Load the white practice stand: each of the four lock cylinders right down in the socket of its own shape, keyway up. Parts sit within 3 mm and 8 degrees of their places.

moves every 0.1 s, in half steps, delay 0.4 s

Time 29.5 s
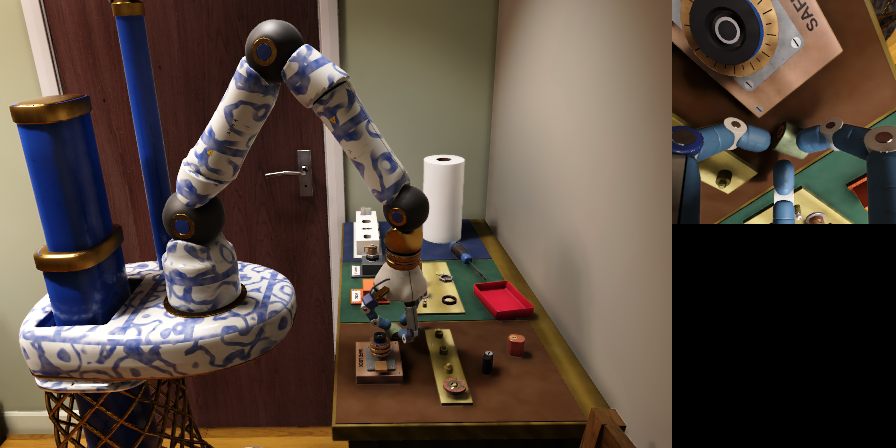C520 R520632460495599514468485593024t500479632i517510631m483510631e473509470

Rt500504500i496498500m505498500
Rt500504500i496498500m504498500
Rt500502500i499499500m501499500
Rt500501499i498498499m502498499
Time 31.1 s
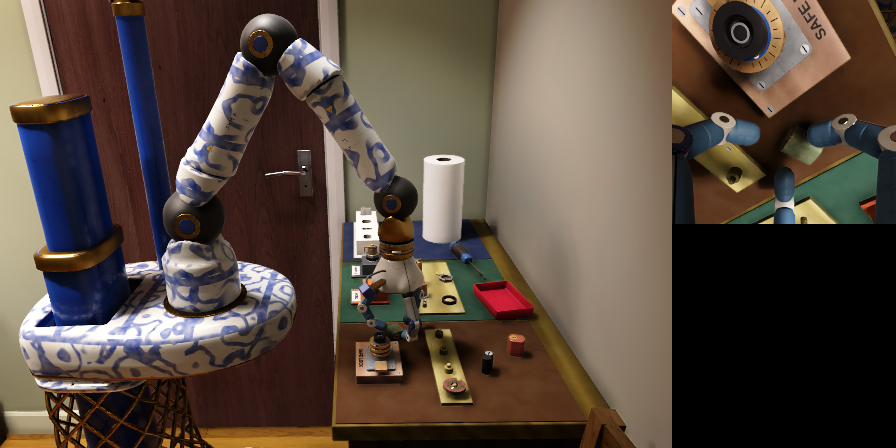C520 R521631458501600495467505594043t500470634i525515632m475515633e471506477

hold
R500508500
R500516500
R500518500
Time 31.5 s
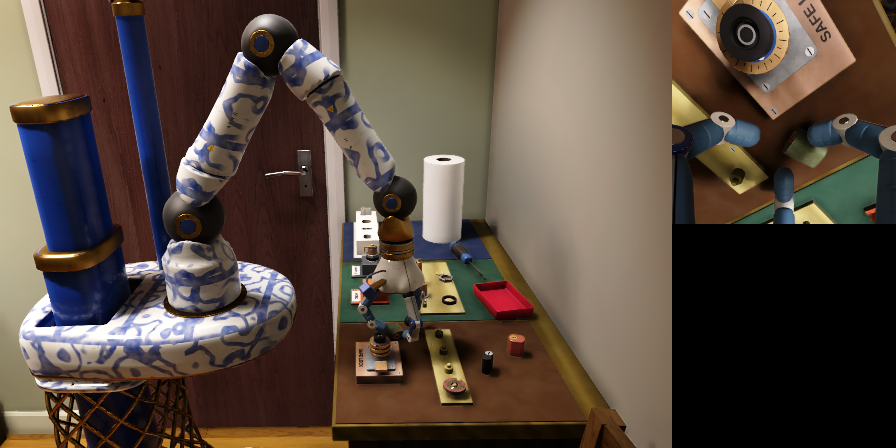C520 R521632457502600493467507594043t500470632i526515632m474515633e471506478

R500516500
R500512500
R500510500
hold
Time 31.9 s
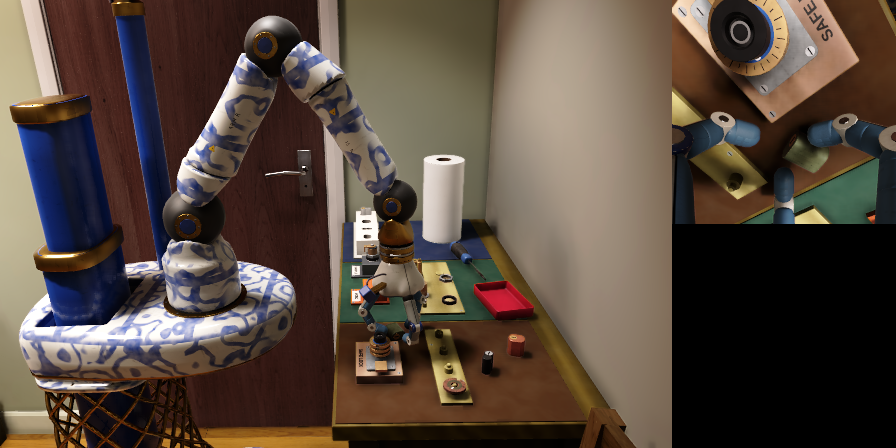C520 R521634457502600493467507594043t500470632i526515632m474515633e472507478

R500504500
hold
hold
hold
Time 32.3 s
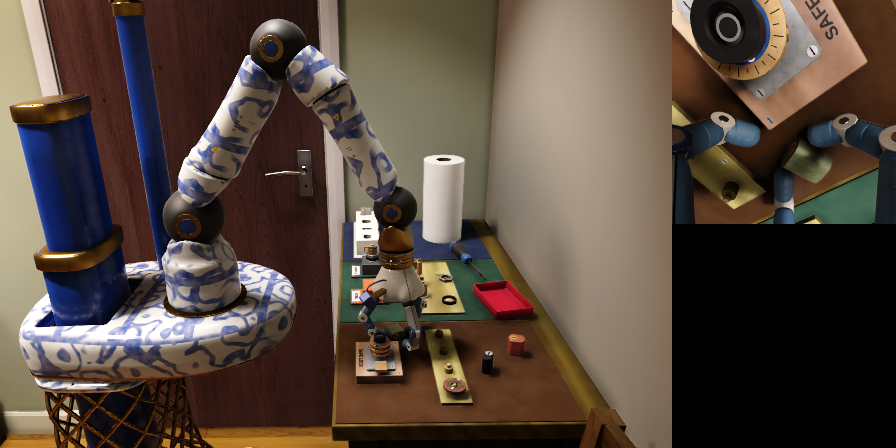C520 R521636458502600493467507594043t500470632i526515632m474515633e474508478

R498502498t500506500i496498500m504498500
R498504498
Ri496498500m504498500
Rt500503500i496498500m504498500
Rt500502500i496498500m504498500
Rt500499500i500500501m500500501
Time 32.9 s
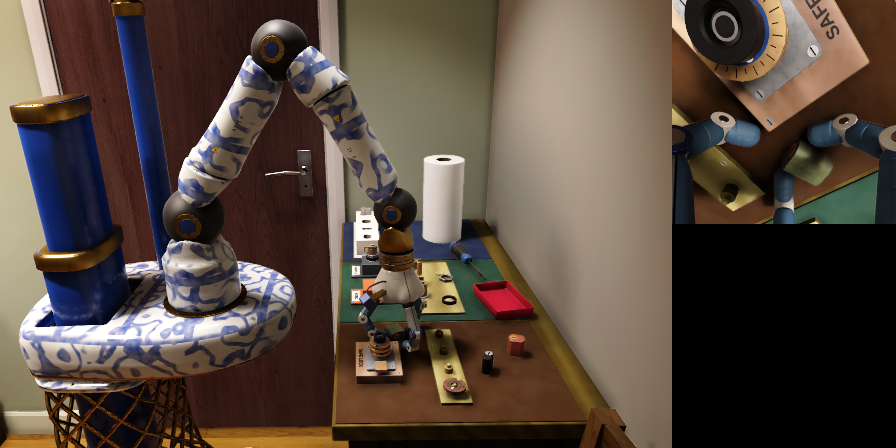C520 R521637457502600493467507594042t500471632i525515632m475515633e475509478

Rt500499500i498499499m502499499
Rt500501498i496498497m504498497
hold
Rt500503499i494497498m506497498
Ri495498498
R500498502i496498499m505499499
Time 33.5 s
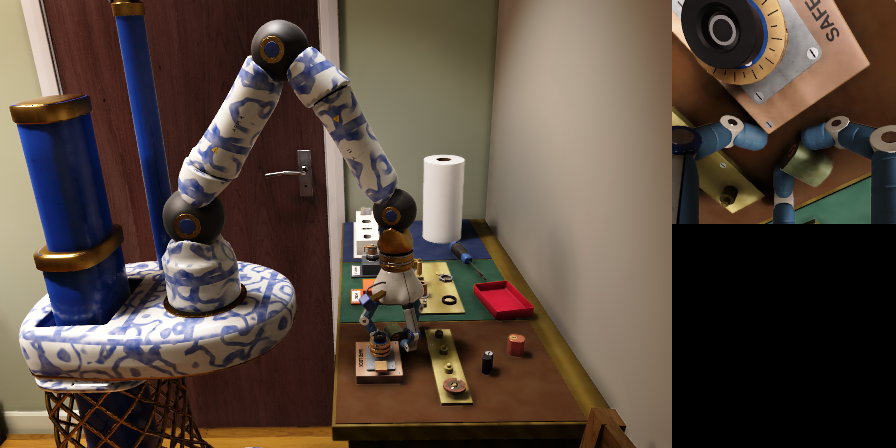C520 R521637457502600493467507594032t500476632i521512633m479512633e475509478

R500496502i495499498m505499498
R500494502502500500500i495499498
R498490502508500503500
R497488504514500504500
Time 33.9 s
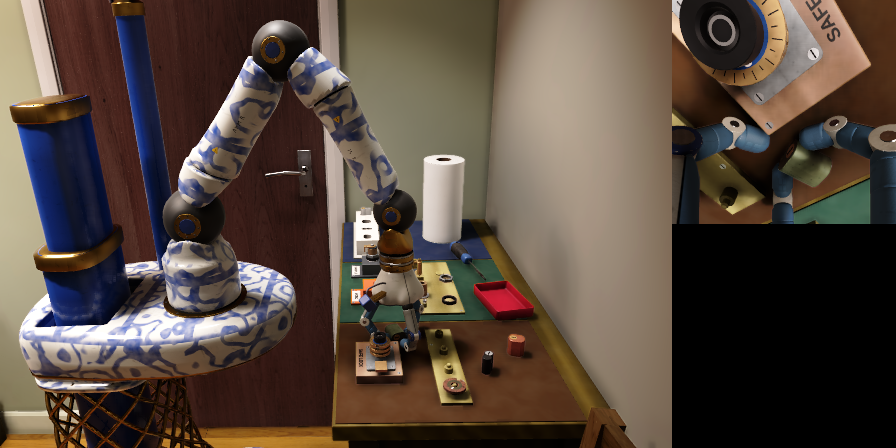C520 R521637457502600493467507594028t500479631i520510632m480510632e475509478

R497488506519500507500
R499490508523500508500
R498492510523500508500
R499494508517498505500
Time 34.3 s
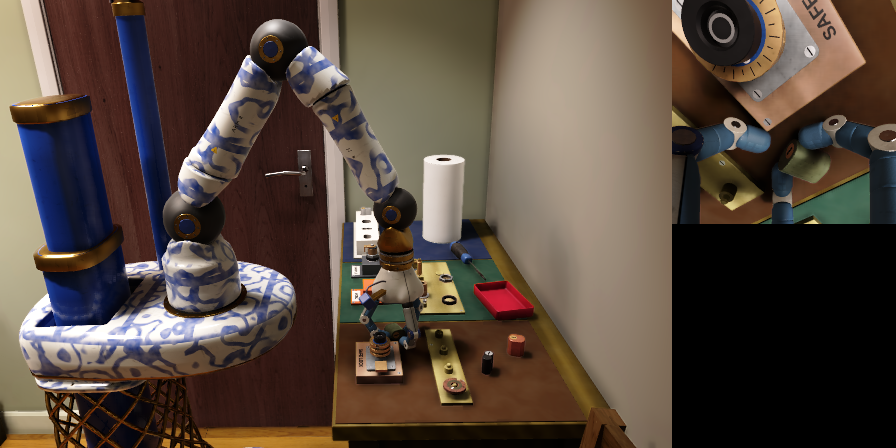C520 R521636458501600495467505594028t500479631i521510632m480510632e474508477

hold
hold
hold
hold
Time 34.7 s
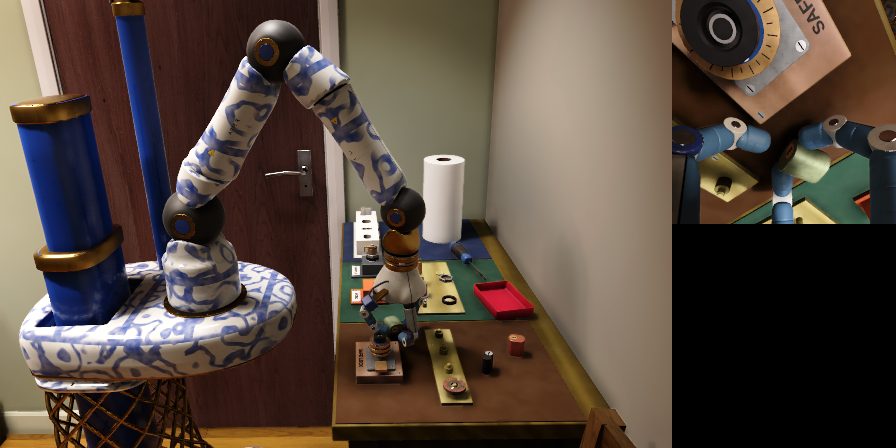C520 R520634460496599510467489594028t500479631i521510632m480510632e474509470

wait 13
R498498500t500499500
R498498502i496500498m504500498
Ri496500499
R500498502m503500499
Ri497500499
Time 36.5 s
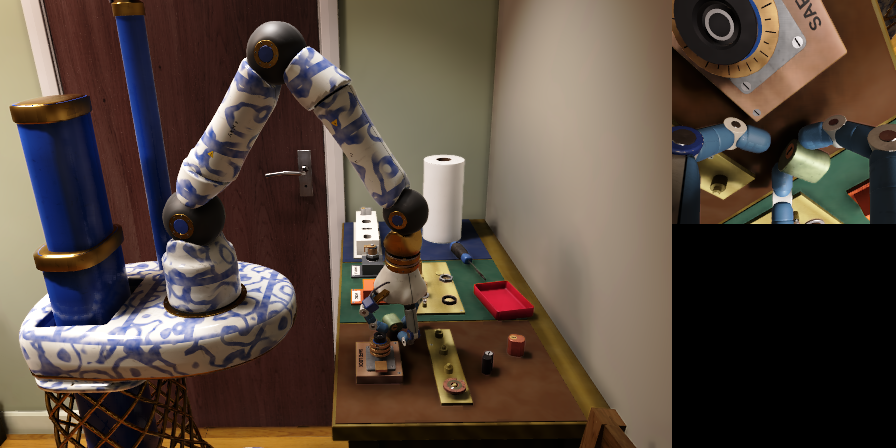C520 R520634460495599513466486593028t500479631i521510632m480510632e474509469

hold
Rt500499501
hold
hold
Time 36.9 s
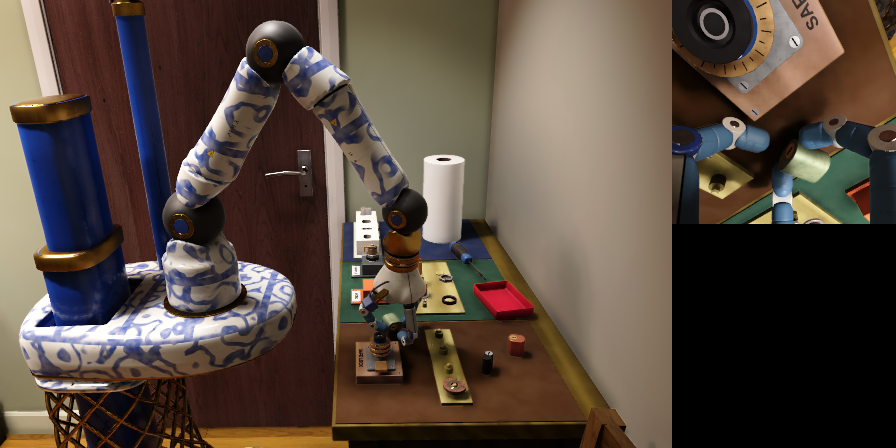C520 R520634461495599513466486593029t500478631i521510632m480510632e474509469

hold
hold
hold
hold
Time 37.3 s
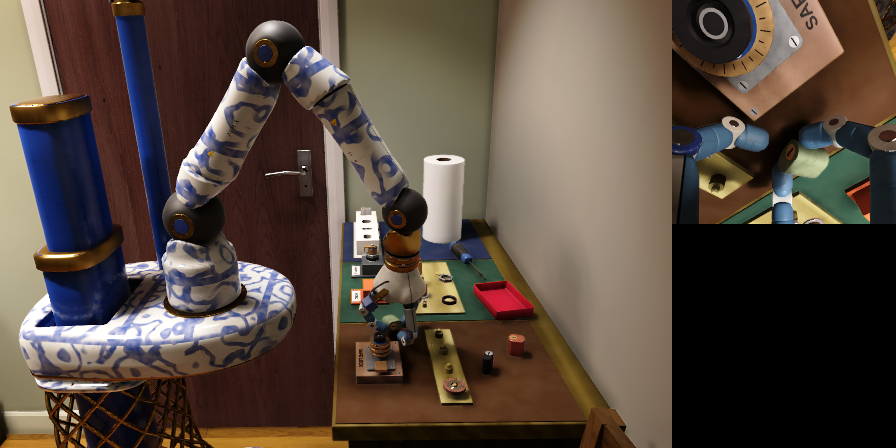C520 R520634461495599513466486593030t500478632i521510632m479510632e474509469

hold
hold
hold
hold
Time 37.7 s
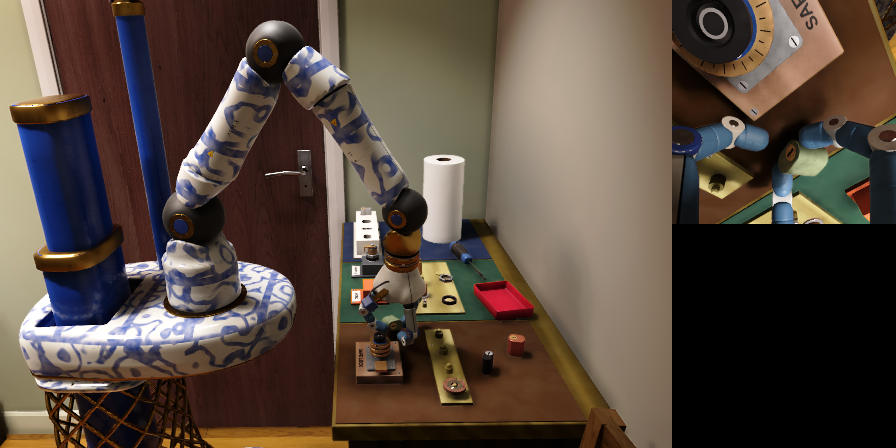C520 R520634461495599513466486593030t500477632i521510632m479510632e474509469

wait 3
R500498502m503500499
Ri497501499
R500498502i498501499m502501499
R498498502t500499500
hold
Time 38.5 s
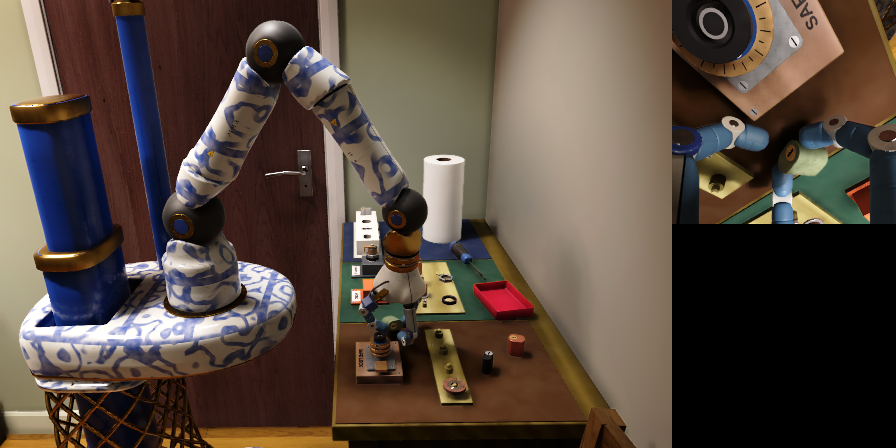C520 R520634461495599513466486593030t500477632i521510632m479510632e474509469

hold
hold
hold
hold
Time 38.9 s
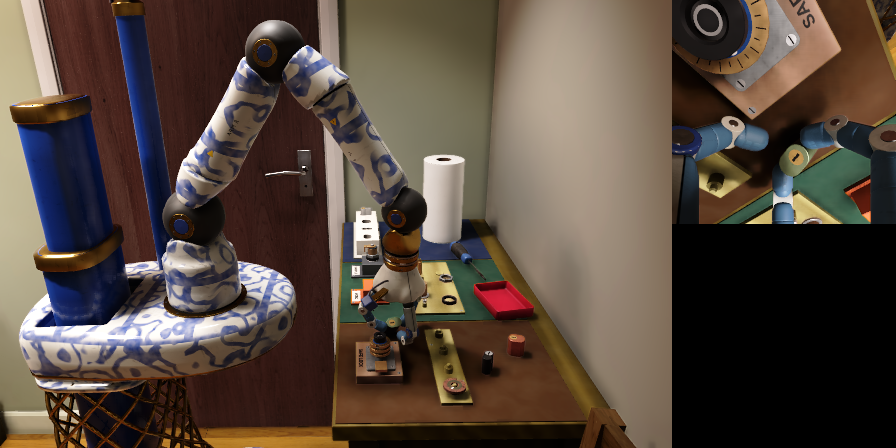C520 R520633461495599513466486593031t500477632i521511632m479511633e474509469

hold
hold
hold
hold
Rm502500499
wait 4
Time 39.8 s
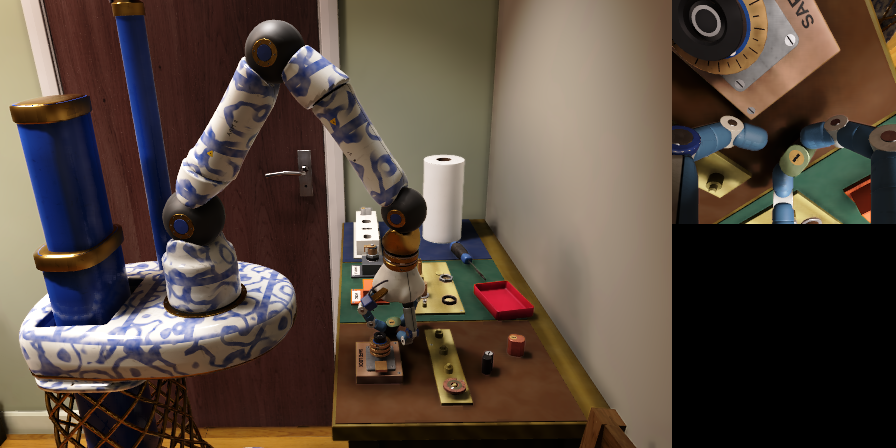C520 R519633461495599513466486593031t500476632i521511632m479511633e474509469

R500498502t500501500i497499499m503499499
Rt500503499i493497497m507497497
Rt500506497i490495494m510495494
Rt500506496i489495493m512495493
Rt500504498i489496494
R500496500500502502500m511497494
R499476504
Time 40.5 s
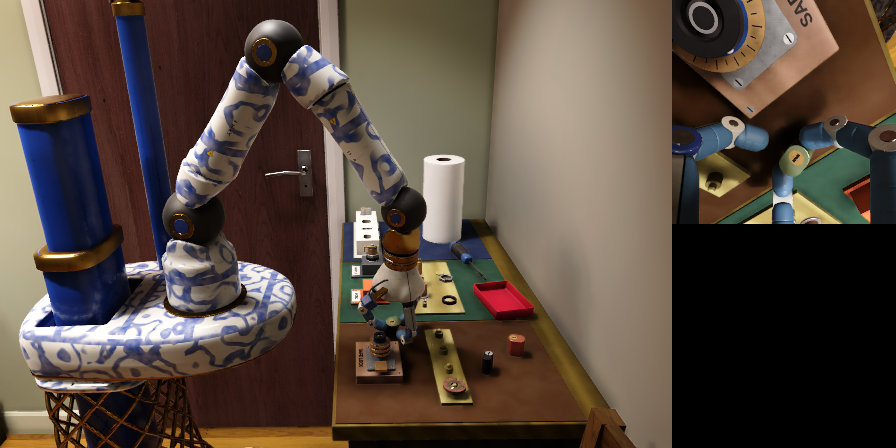C520 R519633462495599513466486593029t500478631i521510632m479510632e473509469

R500450512500506502500
R499430534499516506500
R494422560498526510500
R494418576495540515500
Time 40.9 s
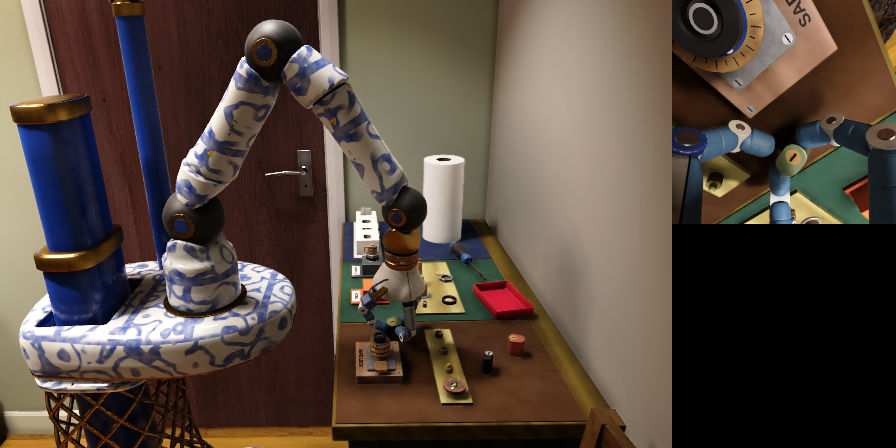C520 R519633462494599513467486593024t500483629i521507631m480507631e473509470

R493424584493548519500
R493448594491554521500
R491472606491556521500
R492488614489558520500
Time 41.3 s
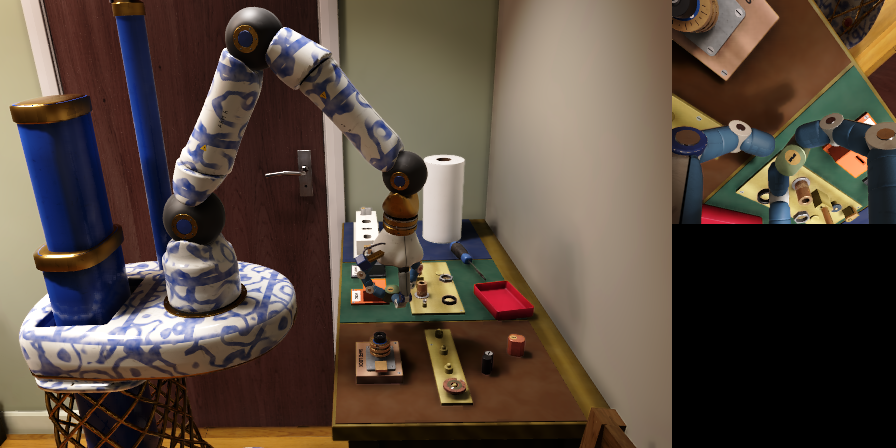C520 R519618471492599513481486597024t500483629i521507631m479507631e465504475

R490496614487558520500
R490500614485558520500
R490500614485558520500e524518552
R490500612483558518500
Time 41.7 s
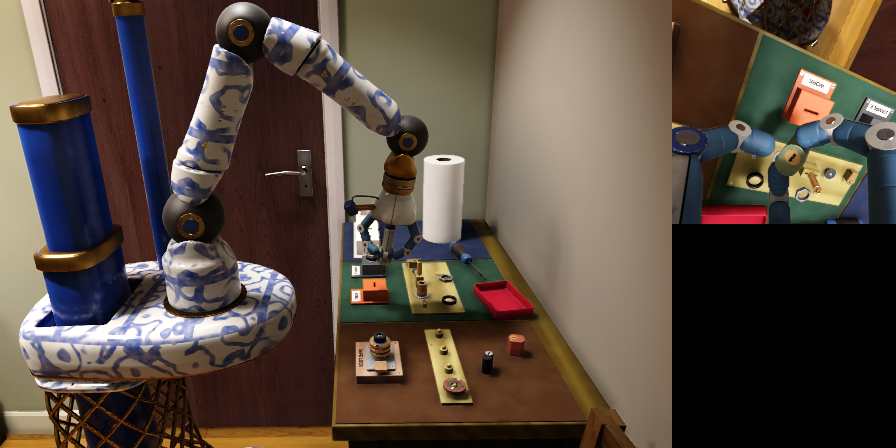C520 R517608491482598510522494597024t500483629i521507631m479507631e460501482

R490500614481556517500
R490500612481556517500
R490500614479556517500
R490502614477556517500
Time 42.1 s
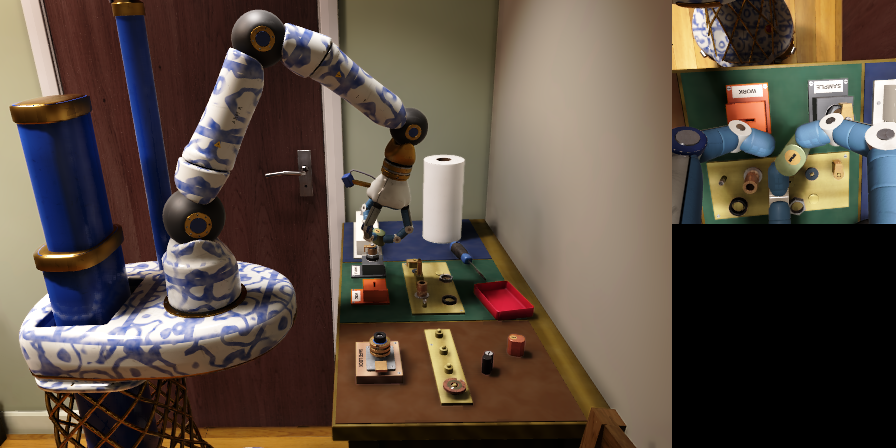C520 R514608515472596507560512579024t500483629i521507631m479507631e465504492

R490506610477554517500
R492520598477550517500
R493534582477546515500
R495540554480536511500
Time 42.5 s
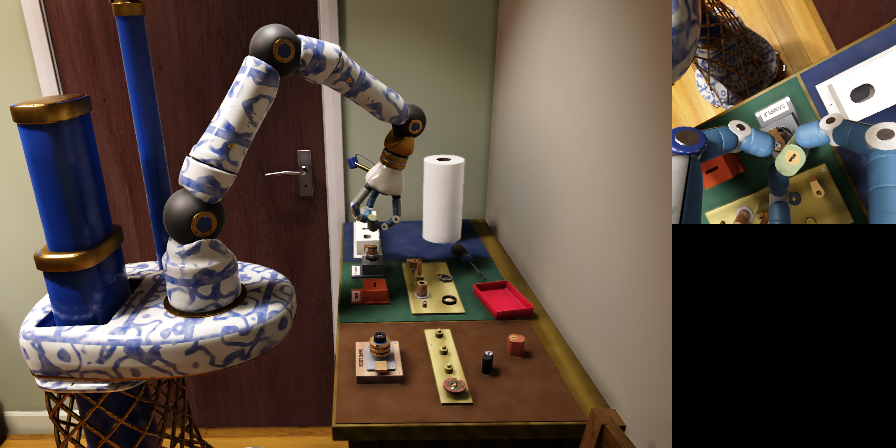C520 R512608539463593505583531546024t500483629i521507631m479507631e470510504

R498538528487528506500
R501524508493516503500
R502508500
hold
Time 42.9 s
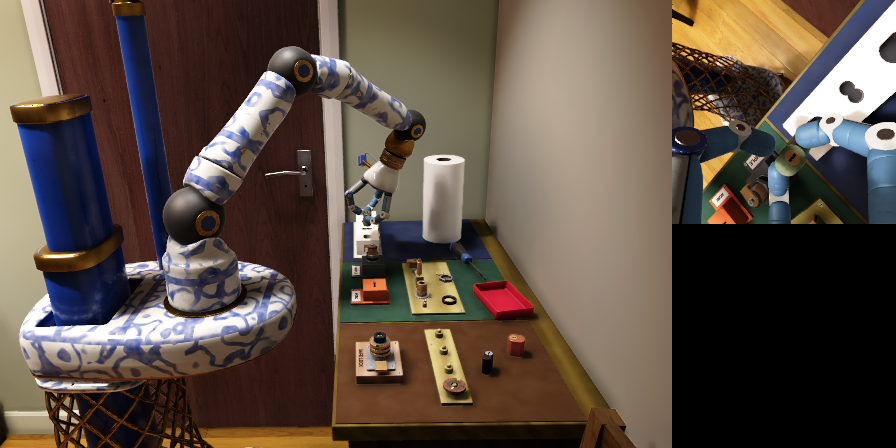C520 R510613558454589502588546509024t500483629i521507631m479507631e476521517

hold
hold
hold
hold
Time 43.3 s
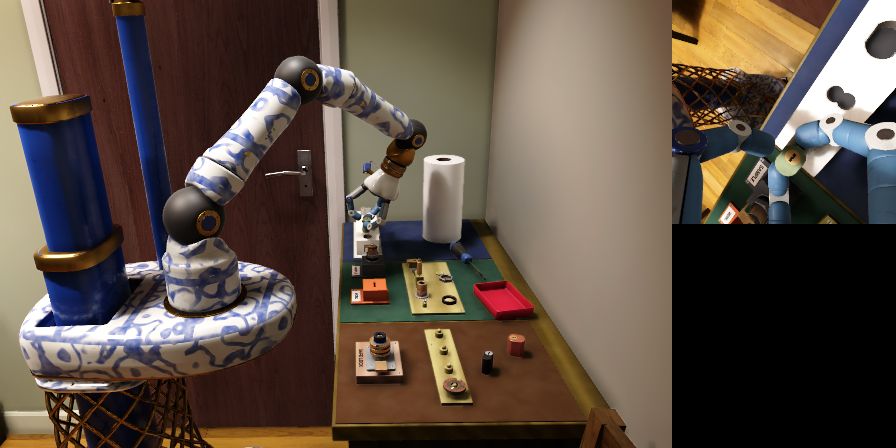C520 R509617561452588502588548498024t500483629i521507631m479507631e478525521

R500496498
hold
hold
hold
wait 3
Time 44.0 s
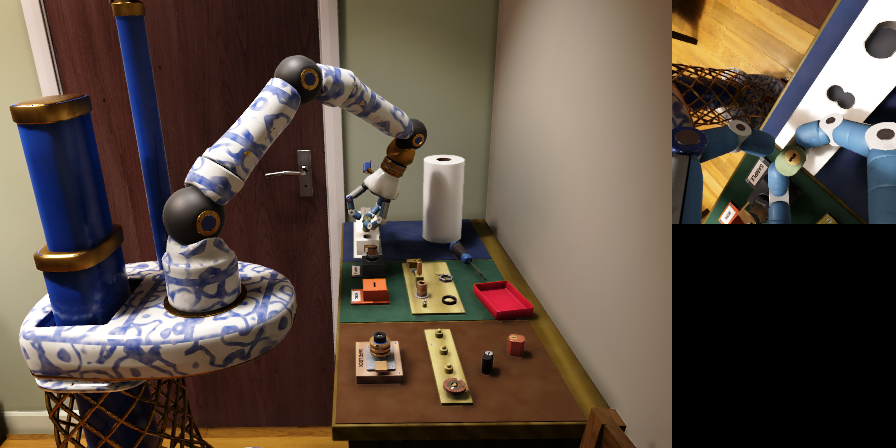C520 R510617560452588503588548498024t500483629i521507631m479507631e478525521

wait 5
R500500500
R500502500501500496500
R500506500501498492500
R500508500502498490500
R500510500499498492500
R500510500499498492500
R500510500500498490500
R500508498
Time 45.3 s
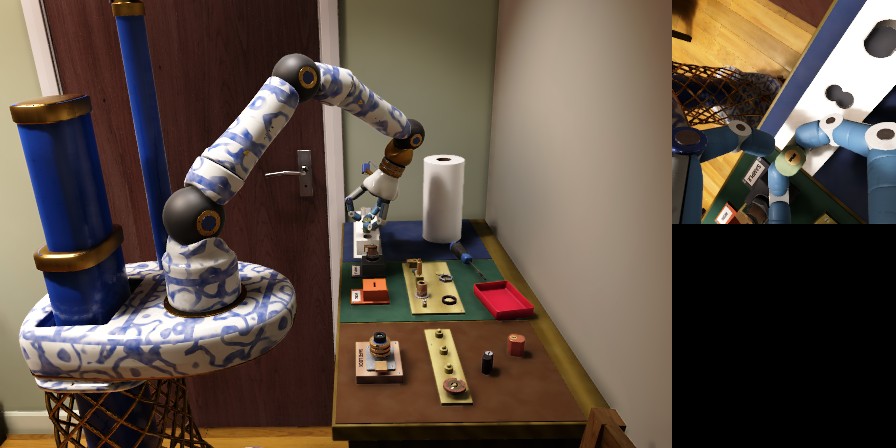C520 R510618561455589503589545499024t500483629i521507631m479507631e477524521

R500506500
R500504500
R500504500
R500506500
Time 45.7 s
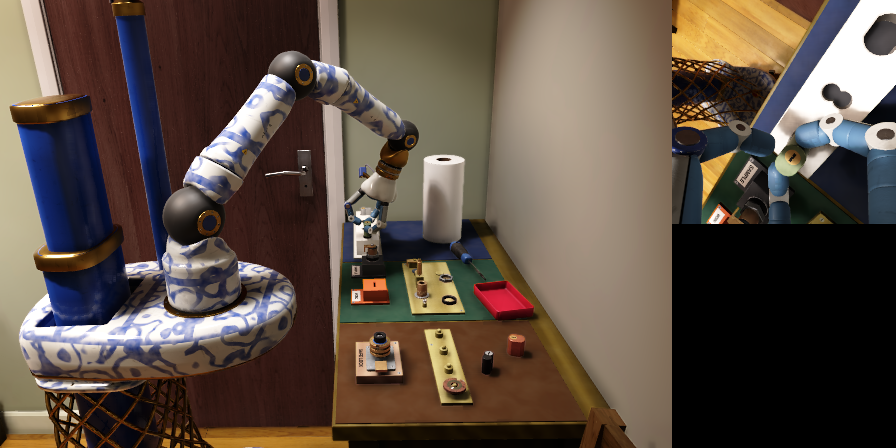C520 R510621560461592502592539500024t500483629i521507631m479507631e475523521

R500508500
R500510500
R500510500
R500510500e497504508
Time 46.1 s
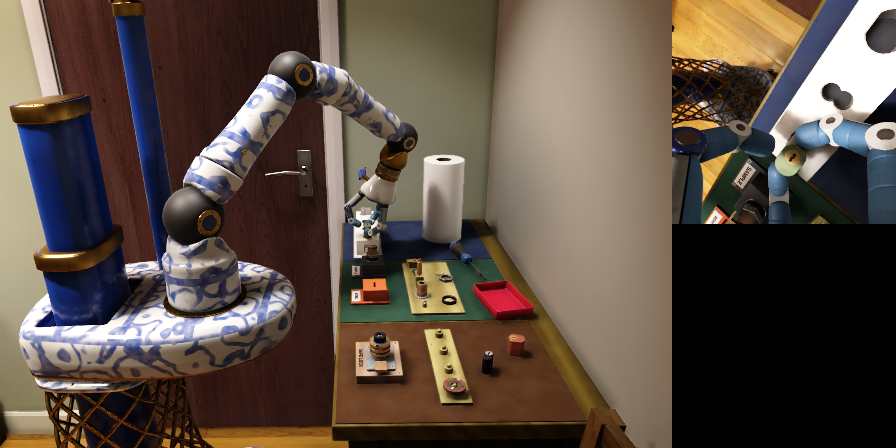C520 R510622560461592502592539500024t500483629i521507631m479507631e475523521

R498510498
hold
hold
R500500500m511499495
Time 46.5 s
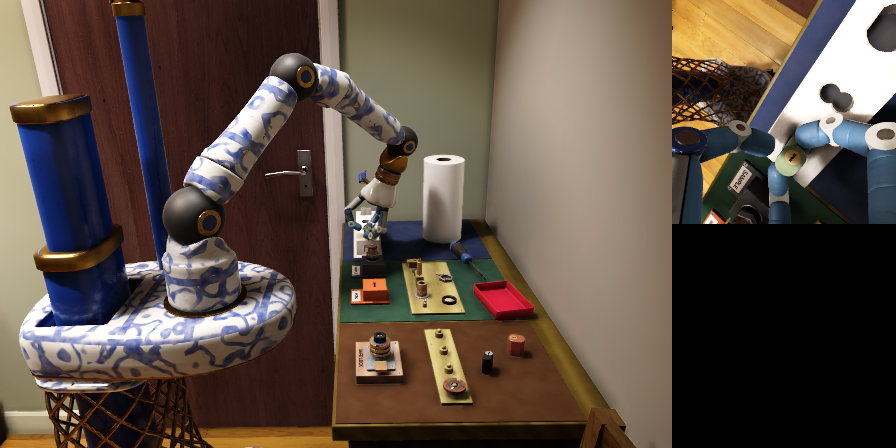C520 R510624561461592502592539500024t500483629i521507631m479507631e476524522

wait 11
R500498500i490498495m510498495
Rt500497501i494500497m506500497
R500496500t500493503i500503500m500503500
R500492500t500491503i502505501m497505501
R500476498i502505501m497505501
R501456494502498498500t500497501i501505501m498505501
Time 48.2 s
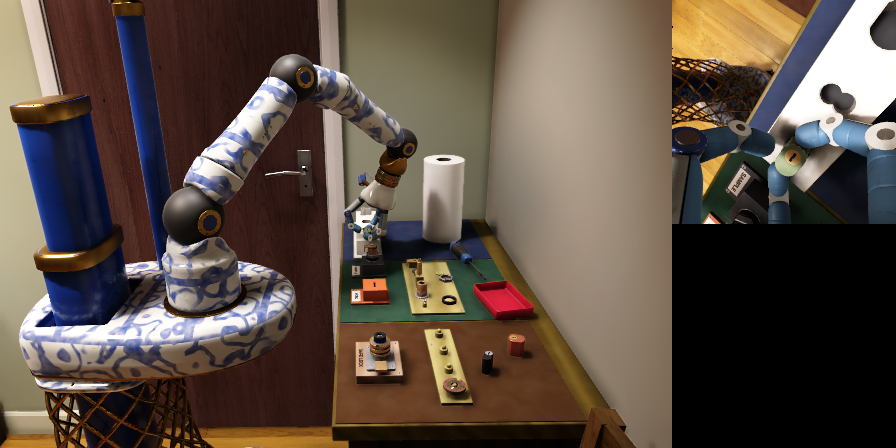C520 R510625560461592502592539500024t500483629i521507631m479506631e476524523

R508434477503492496500m500503501
R516424454505486493500i500501500
R524444427507480493500m501500500
R529474405507478493500
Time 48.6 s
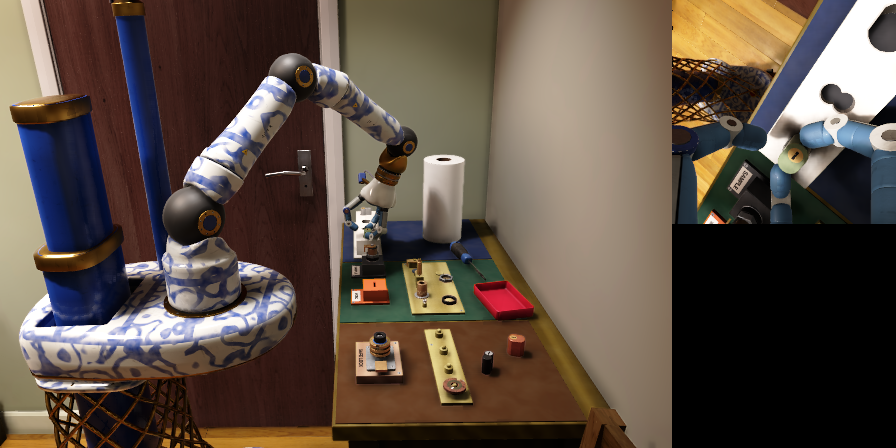C520 R510623560461592502592539500034t500475632i522511632m477510632e475523522

R535494398505478493500
R535498396506480491500
R533500394506478491500
R536500392504478490500
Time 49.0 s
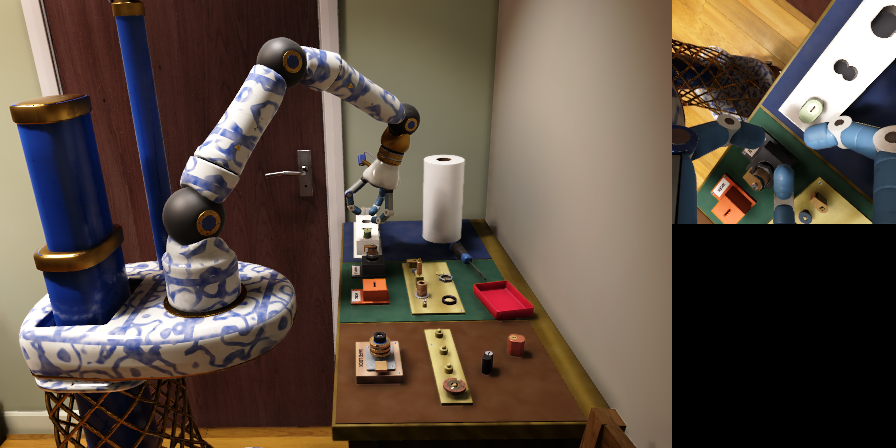C520 R513610551465594503593534510036t500474632i522513633m477513633e471515514

R535500394504478490500
R535498396504478490500
R533498396503478492500
R535500394503478492500e507498471
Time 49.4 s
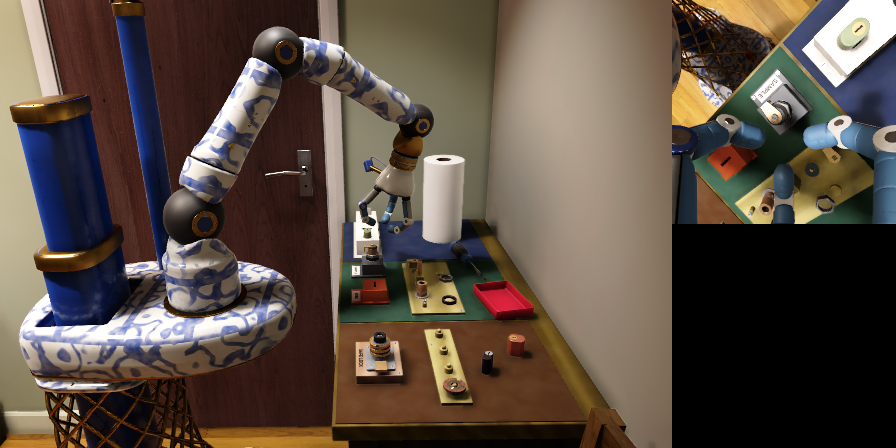C520 R520609529471596503592528527036t500474632i522513632m478513633e471511504

R535500396504480490500
R533500396502480490500
R533498394502478490500
R535498394501478492500
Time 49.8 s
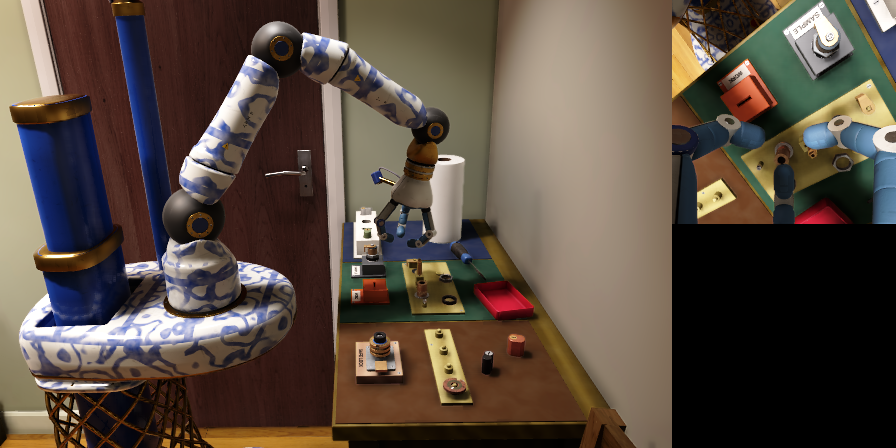C520 R528609507476597502588521542036t500474632i522513632m478513633e472509496

R535500396502478490500
R535502396502478490500
R533500396502478490500
R533498396499478492500
